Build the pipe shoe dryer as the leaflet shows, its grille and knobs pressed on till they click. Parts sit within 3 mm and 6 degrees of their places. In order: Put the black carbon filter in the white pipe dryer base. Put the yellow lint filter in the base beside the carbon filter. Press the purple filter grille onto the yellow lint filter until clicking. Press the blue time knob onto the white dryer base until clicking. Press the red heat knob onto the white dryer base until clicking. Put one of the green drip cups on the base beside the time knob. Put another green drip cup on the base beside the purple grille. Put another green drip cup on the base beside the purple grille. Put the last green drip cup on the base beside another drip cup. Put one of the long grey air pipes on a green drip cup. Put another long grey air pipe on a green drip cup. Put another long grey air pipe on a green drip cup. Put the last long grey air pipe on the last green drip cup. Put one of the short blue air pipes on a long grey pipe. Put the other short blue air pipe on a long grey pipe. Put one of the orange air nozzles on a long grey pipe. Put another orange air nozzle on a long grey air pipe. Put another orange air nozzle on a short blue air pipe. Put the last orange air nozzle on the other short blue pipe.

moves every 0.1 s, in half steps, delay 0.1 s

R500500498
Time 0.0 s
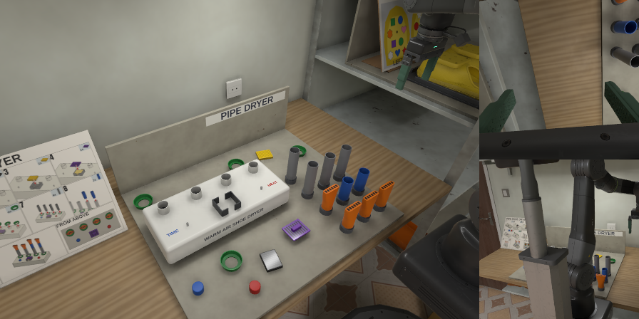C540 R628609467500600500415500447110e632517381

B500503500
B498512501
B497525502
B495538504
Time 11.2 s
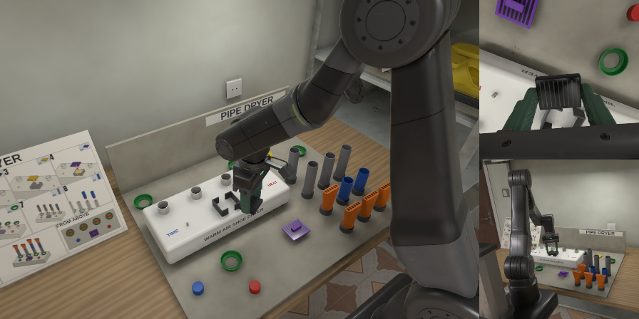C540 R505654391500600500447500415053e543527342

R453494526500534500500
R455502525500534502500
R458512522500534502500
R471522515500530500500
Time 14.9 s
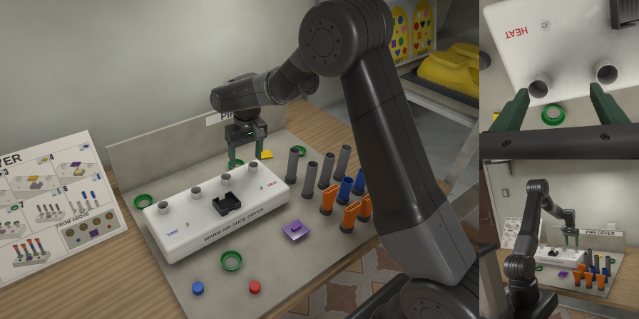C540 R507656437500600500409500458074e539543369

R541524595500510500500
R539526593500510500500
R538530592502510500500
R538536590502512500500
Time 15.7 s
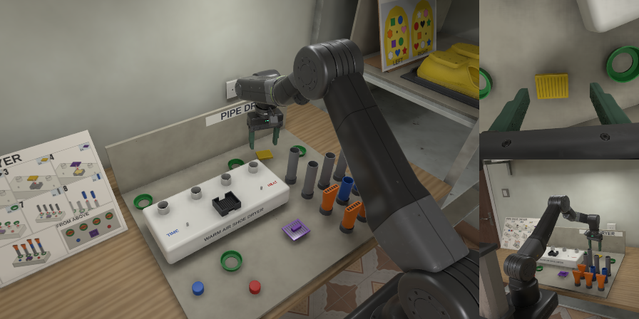C540 R522673474500600500404500472074e543569396

R506536515500504500500
R503518503
hold
R501498498
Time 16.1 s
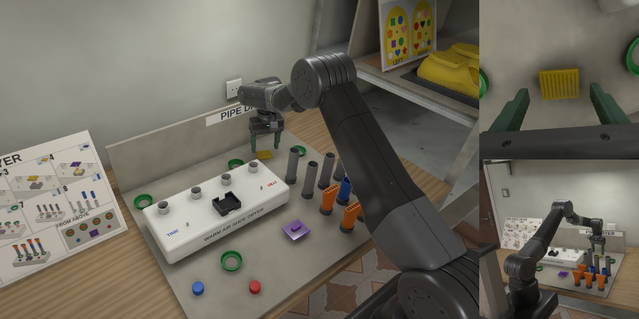C540 R523678477500600500404500474074e543573398

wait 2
R500498498
R499498496
R497498497
hold
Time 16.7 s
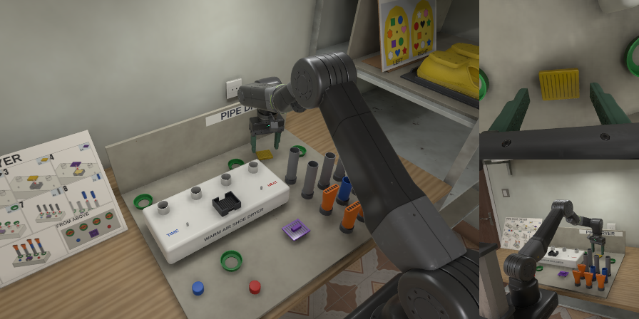C540 R523678476500600500404500474074e542573398

hold
hold
R501510498
R501524498
R500528498
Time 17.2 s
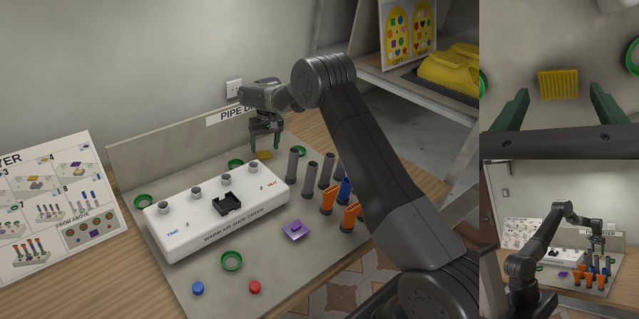C540 R523680476500600500404500474074e542575399

R500520500
R500510498
hold
hold
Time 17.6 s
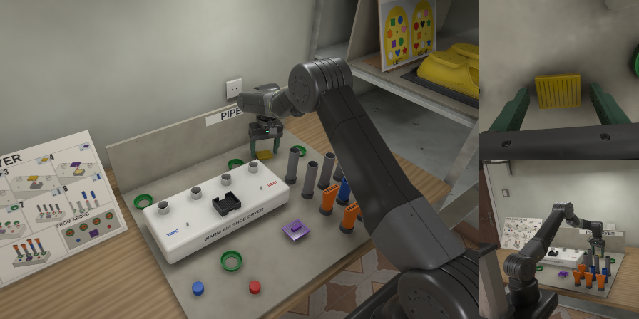C540 R523684476500600500404500474074e542577399

R501498498500500500475
hold
hold
hold
hold
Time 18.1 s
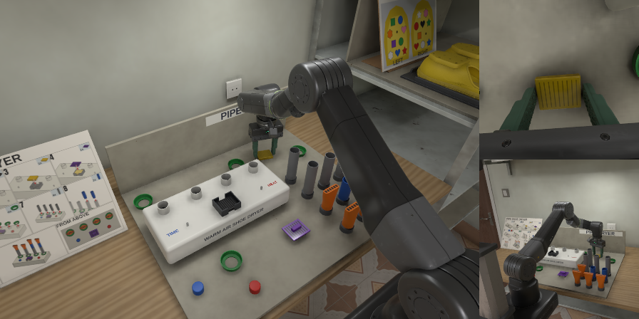C540 R523684476500600500404500474053e542577399

hold
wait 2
R500476498
R499452494502498500500
R494428485502494500500
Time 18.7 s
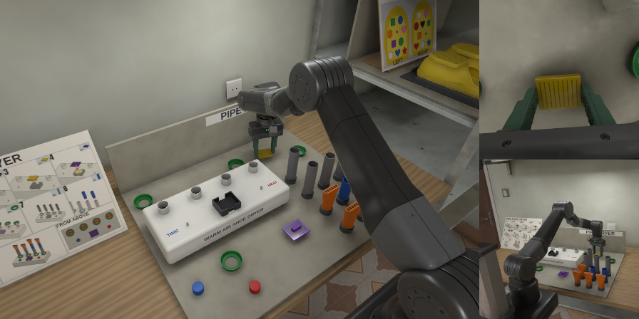C540 R523681476500600500404500474053e542576399

R492418473500492500500
R485418456498490500500
R477426440500490500500
R470442425500490500500
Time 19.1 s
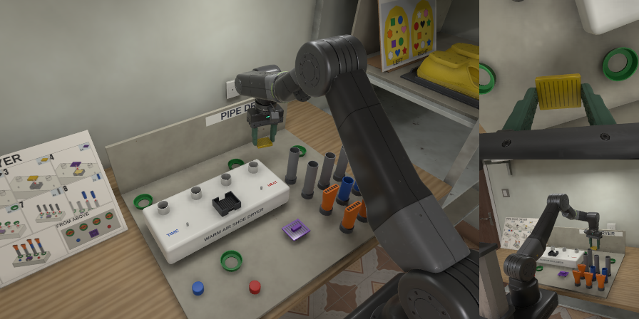C540 R519662467500600500406500466053e543559389

R467458413500490500500
R463470408498490500500
R463478404498492500500
R464482402500492500500
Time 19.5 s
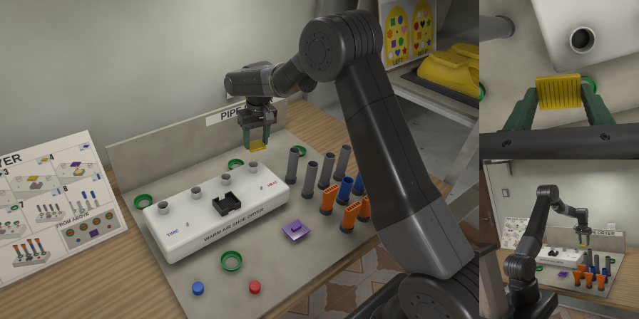C540 R511655448500600500408500460053e541547375

R464480402500490500500
R463480404500490500500
R463482404498490500500
R464482402498490499500
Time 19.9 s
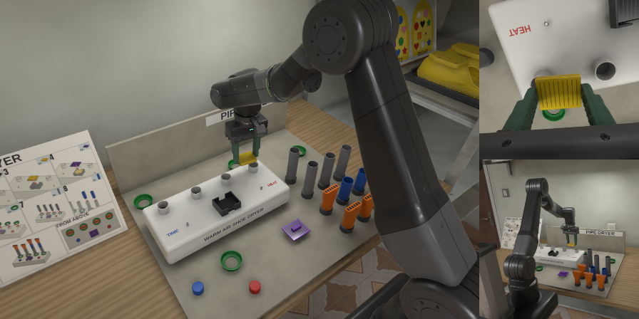C540 R504652430500600501411500454053e540539365

R464484404500490500500
R464492404500490500500
R465502408498492500500
R472520427498492500500
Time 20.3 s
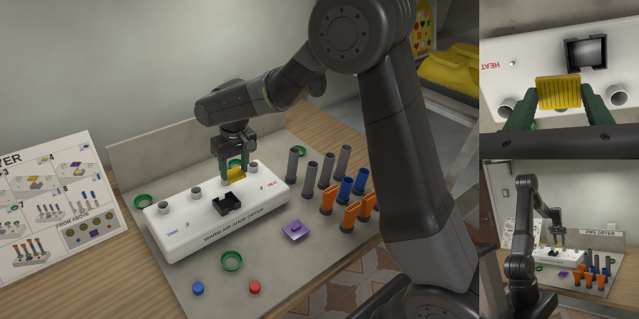C540 R495650406500600500415501447053e538532349

R481534447500492500500
R491538469
R496534484500496500500
R501520494
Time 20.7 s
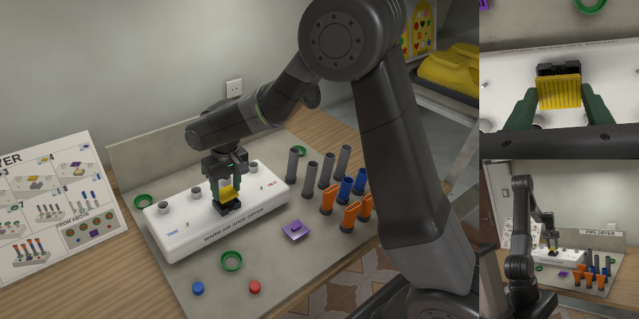C540 R492658398501600500418501443053e534534348

hold
hold
hold
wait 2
R504500501
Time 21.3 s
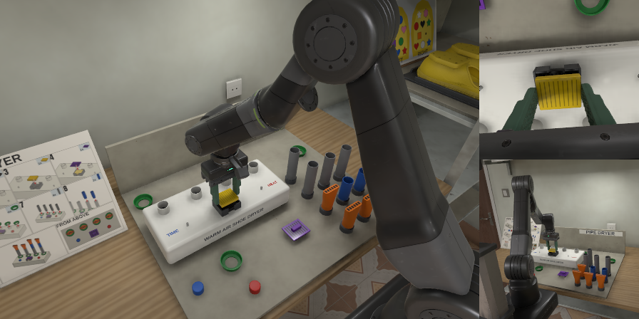C540 R492658398501600500418501443053e533534348

hold
hold
hold
R502500500
R502506500498500500500
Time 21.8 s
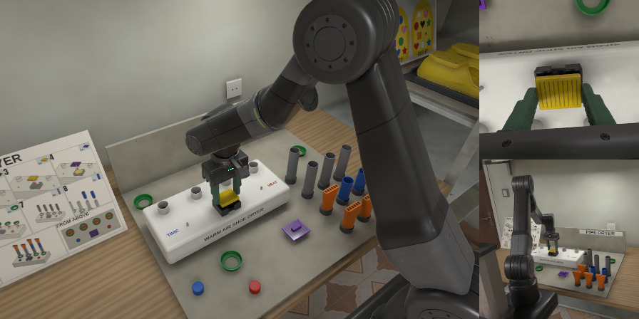C540 R492659399501600500418501443053e533534348

R500510500
R500510500
R501508498
R503506497
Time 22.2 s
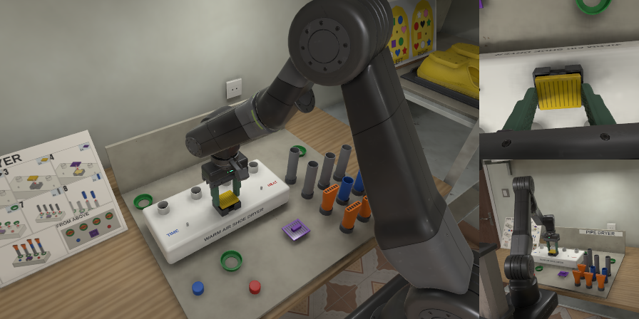C540 R492661399501600499418500443053e532535349

R502504500
hold
hold
R502498500500500500514
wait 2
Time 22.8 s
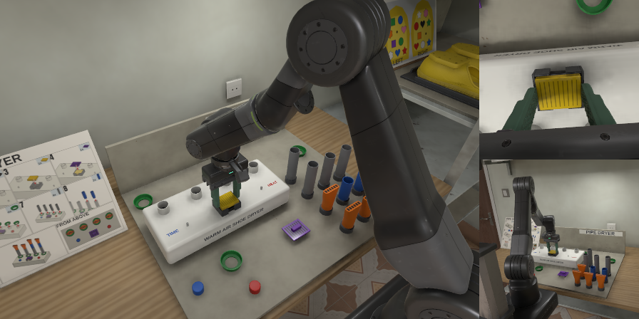C540 R492662399501600499418500443053e532536350

hold
hold
hold
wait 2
R506480499500500502481
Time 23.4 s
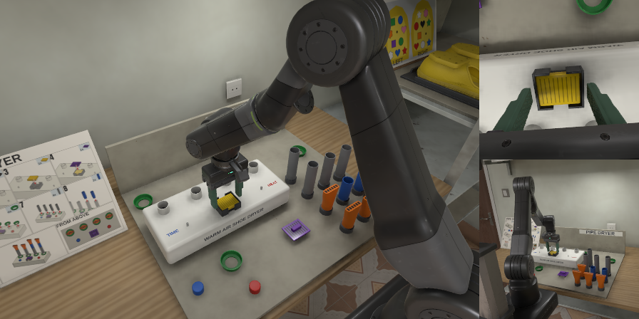C540 R492662399501600499418500443067e532536350

R514464497
R537464491
R565476487
R585492486
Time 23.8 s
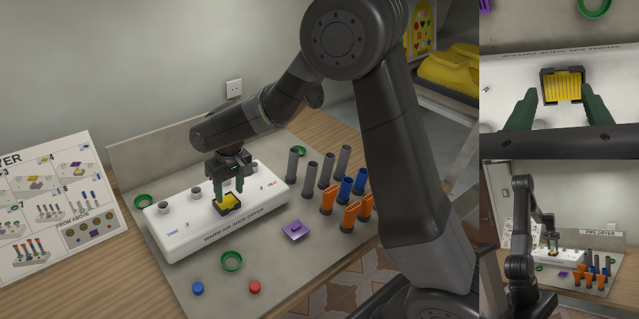C540 R497656398500600500418500443048e539530346

R597508483
R601520482
R601526482
R597532483
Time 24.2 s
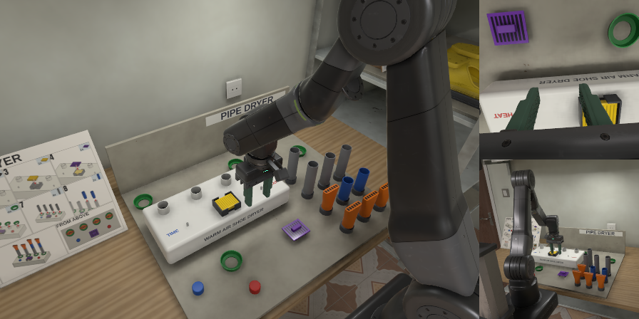C540 R518658394500600499418499443048e548526346

R592538482
R579542485502502500500
R563544489
R541542492
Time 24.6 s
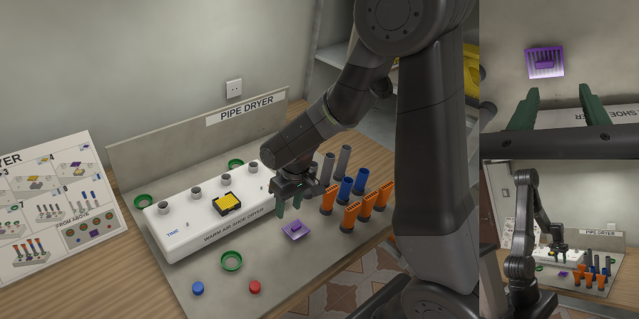C540 R536667391499600500417500444048e551527351

R519536495
R507520496
hold
hold
